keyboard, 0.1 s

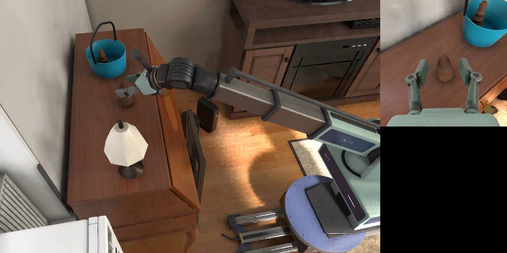R -183 707 714, -77 55 32, 39 0 92, 60. Base. Camera 789, 3 79 62, 100 -3 0

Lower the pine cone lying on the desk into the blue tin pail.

-
